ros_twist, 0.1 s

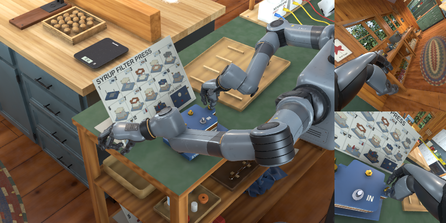R 484 21 133, 0 0 -100, 91 -42 0, 6, tips 16 35 124, 25 67 125, 6 47 118, -13 40 66. L 539 506 267, 37 24 -90, -78 -45 -44, 46, tips 17 -15 124, 26 -78 125, 6 -78 125, -13 -40 67. Base. Camera -220 1238 1294, 46 -61 -65, -81 -58 -3

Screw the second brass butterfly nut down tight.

right_twist: {linear: {x: -0.019, y: -0.008, z: 0.053}, angular: {x: -0.05, y: -0.04, z: 0.07}}
right_gripper: {position: 0.008}
right_thumb: {thumb_x: 0.000, thumb_y: 0.000, thumb_z: 0.000}
right_index: {index_x: 0.000, index_y: 0.000, index_z: 0.000}
right_middle: {middle_x: 0.000, middle_y: 0.000, middle_z: 0.000}
right_ring: {ring_x: 0.000, ring_y: 0.000, ring_z: 0.000}
left_twist: {linear: {x: -0.024, y: 0.001, z: -0.002}, angular: {x: 0.00, y: 0.00, z: 0.00}}
left_gripper: {position: 0.046}
left_thumb: {thumb_x: 0.000, thumb_y: 0.000, thumb_z: 0.000}
left_index: {index_x: 0.000, index_y: 0.000, index_z: 0.000}
left_middle: {middle_x: 0.000, middle_y: 0.000, middle_z: 0.000}
left_ring: {ring_x: 0.000, ring_y: 0.000, ring_z: 0.000}
cmd_vel: {linear: {x: 0.000, y: 0.000}, angular: {z: 0.00}}
